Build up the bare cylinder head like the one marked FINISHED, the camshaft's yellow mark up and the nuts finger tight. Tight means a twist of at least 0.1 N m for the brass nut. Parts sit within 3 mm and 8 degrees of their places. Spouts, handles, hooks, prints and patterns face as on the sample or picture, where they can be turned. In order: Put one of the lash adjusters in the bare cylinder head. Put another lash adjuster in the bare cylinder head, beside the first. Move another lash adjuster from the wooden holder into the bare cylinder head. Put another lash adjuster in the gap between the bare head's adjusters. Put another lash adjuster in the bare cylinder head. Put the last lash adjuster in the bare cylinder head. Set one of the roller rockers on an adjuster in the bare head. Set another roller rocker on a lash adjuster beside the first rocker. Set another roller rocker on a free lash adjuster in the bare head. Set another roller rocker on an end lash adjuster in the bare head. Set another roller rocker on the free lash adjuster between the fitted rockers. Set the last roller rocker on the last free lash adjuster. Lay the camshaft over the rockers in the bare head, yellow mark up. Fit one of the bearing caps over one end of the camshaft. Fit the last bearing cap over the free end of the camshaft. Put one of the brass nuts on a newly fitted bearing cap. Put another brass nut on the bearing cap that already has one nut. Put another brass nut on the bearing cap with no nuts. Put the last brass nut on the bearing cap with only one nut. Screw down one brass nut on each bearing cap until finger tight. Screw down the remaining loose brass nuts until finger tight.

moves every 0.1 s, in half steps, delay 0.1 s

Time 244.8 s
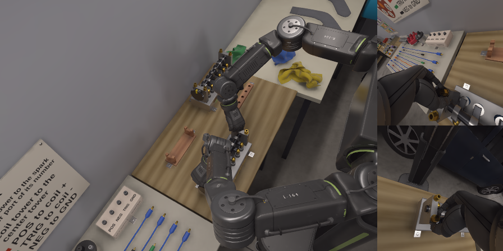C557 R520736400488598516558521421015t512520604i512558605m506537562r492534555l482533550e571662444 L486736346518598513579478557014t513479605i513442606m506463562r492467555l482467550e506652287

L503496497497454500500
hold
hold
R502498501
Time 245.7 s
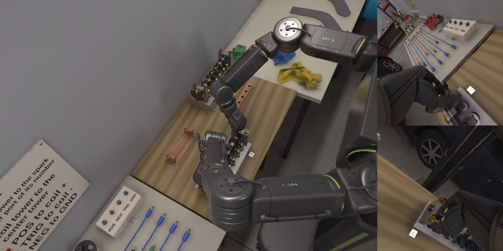C557 R520736401484598513578521441011t513523604i512556605m506537562r492534555l482533550e567658438 L486736346513598516560479577009t512476605i513446606m506463562r492467555l482467550e505648294

R504500501500506500500t500503500i501496500 L503500500500504500500t500495500i500506500
R503500500500514500500i501496500 L503500500500512500500t500500499i500506500
R503500500499530502500t500503500i500496500 L502500501500528500500t501494498i501507498
R501500498500546503500t500503500i500496500e509498515 L502500501500546500500t502483494i503516493m500500498r500499498l500499498
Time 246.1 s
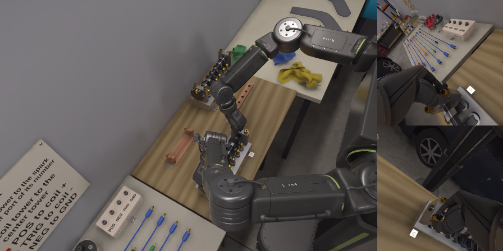C557 R520737401484598513576521439006t513526604i513551605m506537562r492534555l482533550e567659438 L486737346513598516562479576005t512473605i513450607m506463562r492467555l482467550e505648294

R500498500500566503500t500499500i500499500 L502500504500566500500t503474489i505524487m500500497r500500497l501500498e504490480
R500498500500586500500t501509497i502490496m499500499r500500499l500500499 L502500504500586500500t503472487i505523487
R497498500500602500500t502519493i503481492m500500497r500500497l500500498e525484533 L501500506500600500500i505525487m500500497r500500498l501500498e507506447
R497500500499608502500t503525489i504475487l501500498 L501500506500606500500t503473488m500500497r500500498e511534426
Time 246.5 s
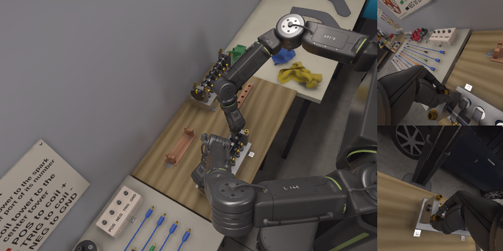C557 R520737400489598519550522416005t512526604i513550606m506537562r492534555l482533550e569657442 L486737346518598510584479550002t513472604i513452605m506463560r492467553l482467548e506647291

R497498500499610502500m500500497l501500498 L502500504503608500500t503474488r500500498l500500498e516544420
R497498500499610502500t504524490i505476488m500500497r500500498l501501498 L502500504503608500500m500500497r500500498l500500498e518540427
R497498503499612502500r500500498l500500498e516454513 L503500505501608498500
R499498504499612502500m500500497r500500498l500500498e512458507 L503500505500610500500m500500498r500500498l500500498e512516456
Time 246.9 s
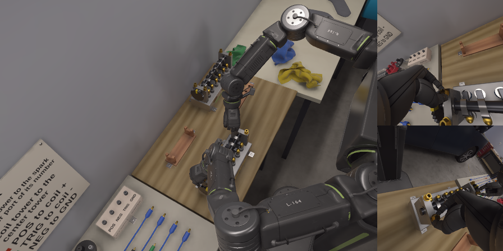C557 R520737400502598522490522403002t512528604i514549605m505537559r492534552l483533547e574652447 L486737346521598498597479490002t512472604i513452605m506463557r492467551l482467546e508652279

R499498504499612502500r500500498l500500498e511468506 L506500505500610500500m500500498r500499498l500499498
R499498504499610502500e509482508 L506500505502610501500e512504476
R500500503499610502500t502524489m500500498r500500498l500501498e513510516 L506500505500608500500e509506486
R502498504499612502500e515532520 L507500503501608498500m500499498r500499499l500499499e502516491
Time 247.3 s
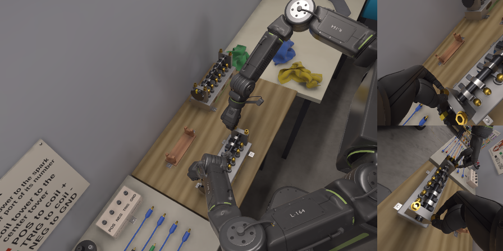C557 R519737401515598516432522430002t514528604i513549605m505537556r492534550l482533545e576646448 L486737347515598485571479433002t512472604i513452605m506463554r492466548l482466544e510653272

R501498506499612502500 L507500503501608498500e499516502
R501498506500614503500m500500498r499501499l500501499 L506500502501608498500e496518515
R501498506500614503500 L507500501500610500500
R502498504500612503500e480524481 L507500501500610500500r499499499
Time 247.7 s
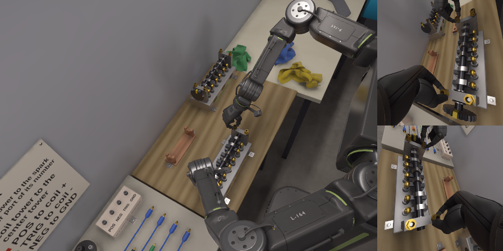C557 R519737401521598504403521486002t513528604i513549605m506537554r492534548l482534543e578651451 L486737347504598479517479404003t512472604i513452605m506462553r492465548l482465543e511656271

R502498504500612503500 L507500501500610500500
R503498505499612502500r500501499l500501500e466510465 L507500501500610500500e485522544
R505498504500612500500e460492454 L508500499500610500500
R505500504500610500500e454470442 L507500498498610499500e483504559
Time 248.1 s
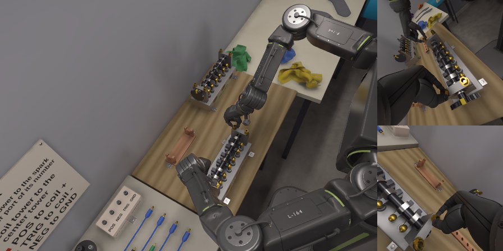C557 R520737401518598490415520549002t513528604i513548605m506537553r491535547l482535543e574654448 L486737347490598482455479413003t513472604i513452605m506462553r491464547l482465543e509660275

R505498504500610500500e455474441 L507500498498610499500
R506498502500612500500e460478442 L505500497498610499500
R506498502500612500500e463478441 L505500497499610502500e484486564
R507498501500612500500e467474440 L505500497499610502500e490468569
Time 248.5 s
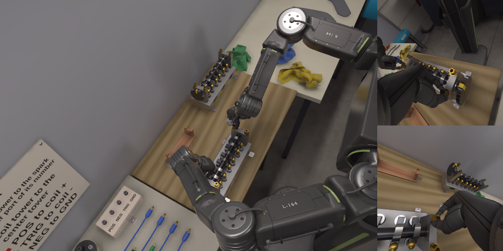C557 R520737402507598481463521591002t512528604i513548605m506537553r491536547l482535543e567650438 L487737347481598492412480458003t513472604i513452605m506462553r491464547l482465543e507661284

R506498499500592500500e472478446 L503498497499590502500e488462560
R504498501500556500500 L501498498497556500500
hold
hold
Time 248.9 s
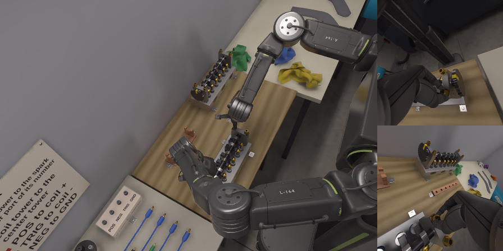C557 R520737401496598480515520597002t512528604i513548605m506537553r491536547l482535543e562646430 L487737347480598503403480509003t513472604i514453605m506462553r491464547l482465543e505656293

R502498501500502500500
hold
Rt503519492i503483492 Lt502479492i504519492
Rt501507498i501494498 Lt500493498i501507498
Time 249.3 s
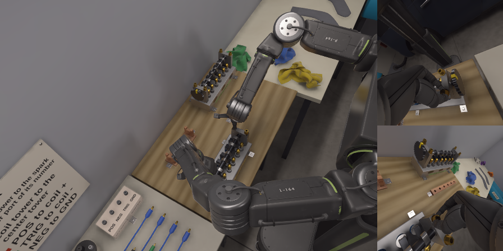C557 R520737401496598481519520596002t512528604i514548605m506537553r491536547l482535543e562646429 L487737347480598503403480513003t513472604i513452605m506462553r491464547l482465543e505655294

R502496501t500499500i499501500 L503496500t500501500i500499500
R502494501i497502500 L503496500t500501500i500499500
R502494501499492502500t501498500i499502500 L503494500502494501500t500502500i500498500
R502496501500456500500t501498500i499502500 L503496503502458501500t500502500
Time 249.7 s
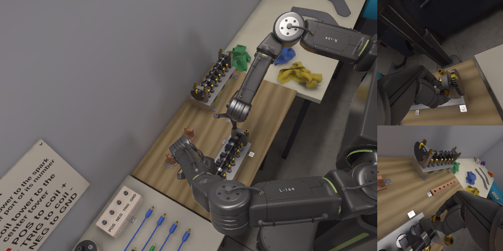C557 R520736402496598480518520596006t511525604i514550605m506537553r491536547l482535543e562646429 L487737346480598503403479512006t513474605i513450606m506462553r491464547l482465543e505655294

R500498500500414500500t501495500i499506500m500500501r500500501l500499501e513480519 L503496505500418500500t500505500i499495499m500500501r500501501l500500501e504500470
R500498500498382499500t501496500i499506500m500498503r500498503l500500502e522488536 L502498504500388500500t500505500i499492499m500501505r500502503l501502502
R498498499500370500500m500499506r500499505l500499503e533510558 L501498506500378500500m500501504r500501505l500502504
R498498499500368500500t501499500i500503500m500500504r500499503l501498505 L502498504500374500500t500501500i500496500m499501506r500501504l500501503
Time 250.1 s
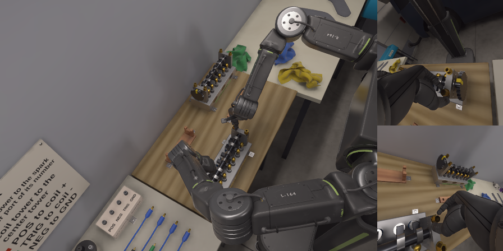C557 R519736402506598481470520593012t512521604i513555605m506536555r492534549l481535544e564643432 L487736347480598493408479467013t513479605i512444605m506462555r491466549l482466544e505655289

R500498497500366500500m500500504r500500502e541516561 L501498506500372500500m499499503l500500502
R500498497500366500500r500500502l500500502e543512558 L497498503500372500500i500501500m500499503r500500502l501500501e516494446
R501500496500366500500m500500502l500500501e544518557 L499498502503372500500m500500502l501500501e516502446
R501500496499366502500m500500502r500500502l500500502 L499496502503374500500i500501500m500500502r500500502l500500501e516504451
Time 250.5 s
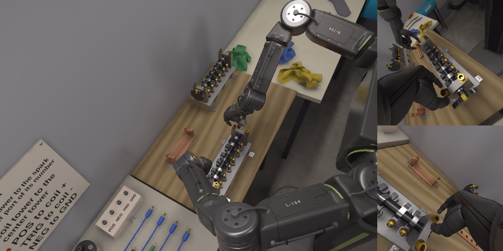C557 R519736401519598492412521544014t513521604i513558605m506536559r492534552l482533548e571645443 L486736347490598480456478413015t513479605i513442605m505462559r491466552l482467547e508653280

R504500495499366502500r500500502e536518542 L499496502503374500500l500500501e518506458
R503498497499366502500m500500502e531524535 L499498502503374500500m500500501r500500502l500500501e514508470
R503498497497366500500r500500502e523530526 L500498500502372501500l501500501e510516478
R503498497497366500500 L497498500502372501500l501500501
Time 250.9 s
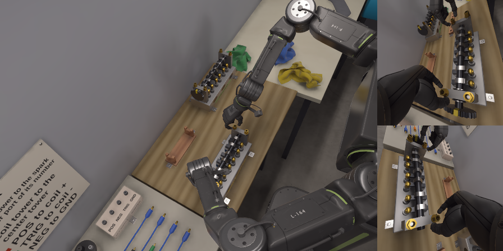C557 R520736401520598508408522468014t513521604i513558605m506536561r492534554l482533550e577648450 L486736347506598479527478406014t513479605i513442605m505463561r491466554l482467548e510654272

R503498497499368502500 L497498497502372501500m500500501r500500501l500500501
R505498497499366502500 L497498497502372501500l500500501
R505498497497364500500 L497498497500370503500l500500501e488518531
R508498496498364499500 L500498497500370503500m500501501e482504545
